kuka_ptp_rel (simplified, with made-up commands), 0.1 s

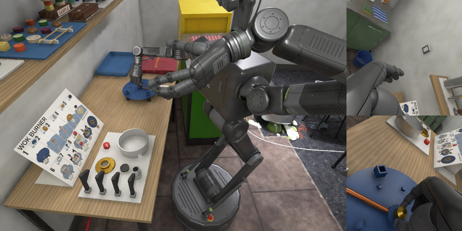R joints -22 59 34 65 98 -89 -95, 237 -618 82, -1 1 -100, 57 82 0, 10, tips 15 29 124, 15 65 126, 6 44 74, -10 40 66, -21 39 60. L joints 17 125 31 124 -80 50 -29, 379 215 684, 68 -72 -16, -63 -68 37, 96, tips 15 12 123, 21 -106 124, 4 -106 125, -13 -107 122, -28 -104 102. Torso joints 380. Base. Camera 527 593 901, -30 -67 -68, -91 42 -1

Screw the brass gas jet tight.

R: PTP_REL {A1 -3.43, A2 -3.65, A3 4.33, A4 5.79, A5 -3.40, A6 5.72, A7 11.33}
R: GRIP(0.0)
R: SET_thumb({thumb_x 0.6, thumb_y 4.1, thumb_z -1.7})
R: SET_index({index_x 0.3, index_y -4.0, index_z -1.8})
R: SET_middle({middle_x 0.2, middle_y 0.0, middle_z -1.4})
R: SET_little({little_x 0.6, little_y 0.5, little_z -1.4})
